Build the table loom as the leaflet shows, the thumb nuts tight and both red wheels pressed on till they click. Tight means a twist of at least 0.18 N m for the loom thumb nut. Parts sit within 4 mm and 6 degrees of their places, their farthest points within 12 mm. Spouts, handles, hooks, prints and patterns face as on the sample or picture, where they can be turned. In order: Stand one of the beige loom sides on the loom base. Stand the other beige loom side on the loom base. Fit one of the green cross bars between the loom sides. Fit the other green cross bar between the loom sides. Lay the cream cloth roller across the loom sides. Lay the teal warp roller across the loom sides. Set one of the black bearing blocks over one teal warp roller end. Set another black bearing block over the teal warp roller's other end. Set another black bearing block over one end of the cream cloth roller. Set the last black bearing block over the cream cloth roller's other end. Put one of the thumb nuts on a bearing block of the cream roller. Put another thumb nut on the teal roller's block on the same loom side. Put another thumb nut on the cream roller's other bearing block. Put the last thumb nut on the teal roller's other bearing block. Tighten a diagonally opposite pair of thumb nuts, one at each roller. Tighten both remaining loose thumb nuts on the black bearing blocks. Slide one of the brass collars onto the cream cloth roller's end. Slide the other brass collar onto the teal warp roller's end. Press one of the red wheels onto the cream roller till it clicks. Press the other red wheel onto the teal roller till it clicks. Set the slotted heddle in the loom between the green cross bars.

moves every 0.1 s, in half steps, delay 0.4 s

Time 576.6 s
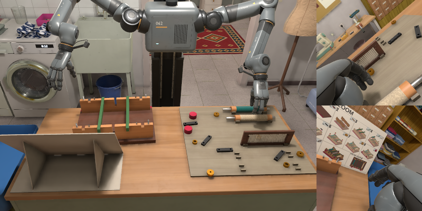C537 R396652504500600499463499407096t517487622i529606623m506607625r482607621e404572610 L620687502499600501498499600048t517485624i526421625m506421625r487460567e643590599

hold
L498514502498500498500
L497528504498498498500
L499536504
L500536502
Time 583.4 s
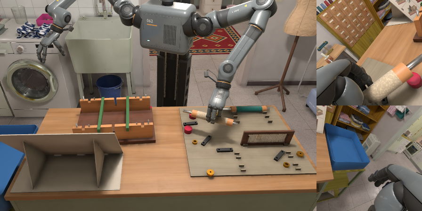C537 R358652570500600500425499434096t517487622i529606623m506607625r482607621e412572658 L559680475500600501540499591028t517475623i526431624m506431624r486458556e621579552

R501500497 B500500470
R501500497 L502498499 B500500482
R501500497 L504498498
R501500497 L504498500
hold
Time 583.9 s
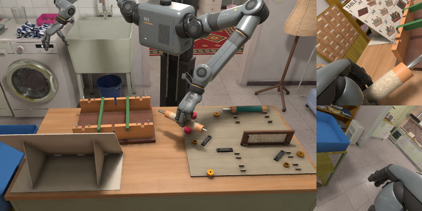C537 R352652604499600500413499450096t517487622i529606623m506607625r482607621e424572680 L530680469500600500558499581028t517475623i526431624m506431624r486458556e605579531

hold
hold
hold
L488478502500502500500
L469460506500506500500
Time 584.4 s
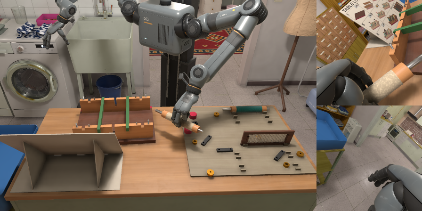C537 R352652606499600500412499452096t517487622i529606623m506607625r482607621e426572683 L527680469500600500560499580028t517475623i526431624m506431624r486458556e602578529

L436454513500514500500
L404456517500522500500
L389462518500524500500
L386470518500524500500e506660433
L383478517501526502500e471668427
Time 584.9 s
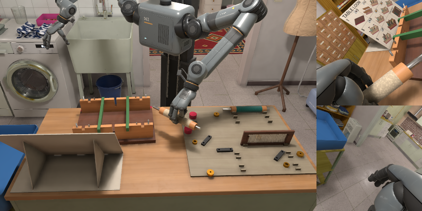C537 R352652606499600500412499452096t517487622i529606623m506607625r482607621e425572683 L523675470500600500562500578028t517475623i526431624m506431624r486458556e601576529

Re500500500 L378484520501528502500e434640427
L374486524500528500500e409604432
L373490523498528501500
L376496523500528500500
L379496522500526500500
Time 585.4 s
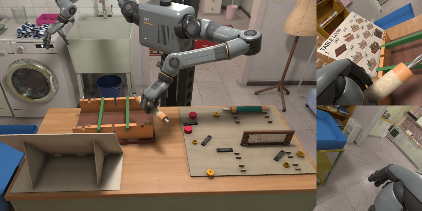C537 R352652606499600500412499452096t517487622i529606623m506607625r482607621e426573683 L492667475500600501579499561028t517475623i526431624m506431624r486458556e600607515

L379502522499526503500
L378506520499526503500
L378510520499526503500
L381516521501526502500
L391526517501524502500
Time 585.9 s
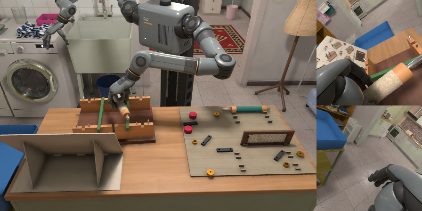C537 R352652606499600500412499452096t517487622i529606623m506607625r482607621e426573683 L457665480501600501592498538028t517475623i526431624m506431624r486458556e572628499

L405534514500520504500
L438538507500512504500
L471536502499506503500
L492520498
hold
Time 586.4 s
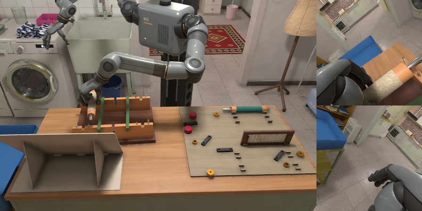C537 R352652606499600500412499452096t517487622i529606623m506607625r482607621e426573683 L425670486502600501599498514028t517475623i526431624m506431624r486458556e539632497

L502500499
hold
hold
L502502499
L503508498
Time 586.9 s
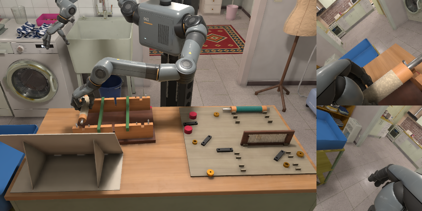C537 R352652606499600500412499452096t517487622i529606623m506607625r482607621e426573683 L418676487500600501600500510028t517475623i526431624m506431624r486458556e531635500

L503510498
L502510499
L503508501
L503506501
L500504500
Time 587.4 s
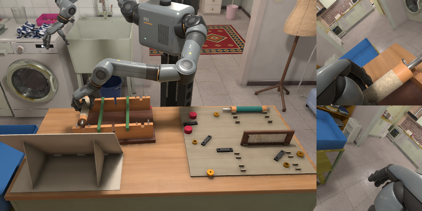C537 R352652606499600500412499452096t517487622i529606623m506607625r482607621e426573683 L419678487500600501600500510028t517475623i526431624m506431624r486458556e531635500

L500506500
L500508500
L500510500
L500510500
L501510502
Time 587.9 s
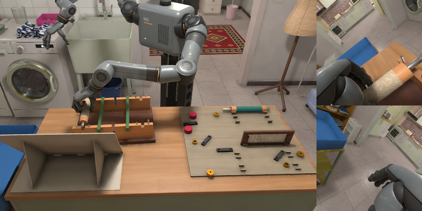C537 R352652606499600500412499452096t517487622i529606623m506607625r482607621e426573683 L419680486500600501600500510028t517475623i526431624m506431624r486458556e532636500

L501508502
L500508500
L500510500e500496500
L501512502
hold
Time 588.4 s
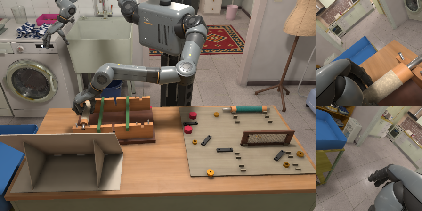C537 R352652606499600500412499452096t517487622i529606623m506607625r482607621e426573683 L419683487500600501600500510028t517475623i526431624m506431624r486458556e531638501

hold
L502502499
hold
Lt502483496i499509498m500509498
Lt501493498i500504499m500504499
Lt500501500i500499500m500499500
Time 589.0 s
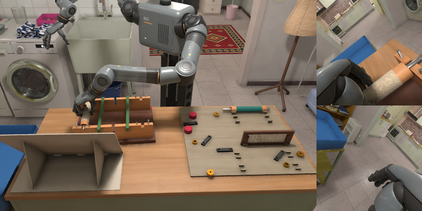C537 R352652606499600500412499452096t517487622i529606623m506607625r482607621e425572683 L419685487500600501600500510027t516475623i526431624m506431624r486458556e531638501

Lt500501500i500499500
Lt500502500i500498500m500498500
Lt500502500i500498500m500498500
Lt500505500i500496500m500496500r500500501
Lt500508500i501493500m500493500r500501505
hold
Lr500501505
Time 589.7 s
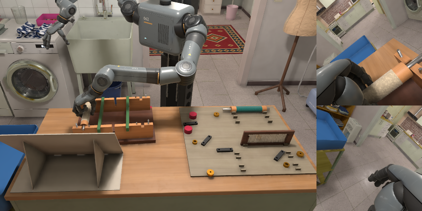C537 R352652606499600500412499452096t517487622i529606623m506607625r482607621e425572683 L419685487500600501600500510031t516476623i526429624m506429624r486458556e532638501

Lr500501505
Lr500501505
hold
L500498500r500500502
hold
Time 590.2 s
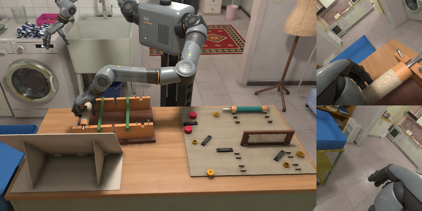C537 R352652606499600500412499452096t517487622i529606623m506607625r482607621e425572683 L419686486500600501600500510047t516484623i526421624m506421625r487459561e532638501

L500496500
L500492500
L500478500
L501462502
L500440500
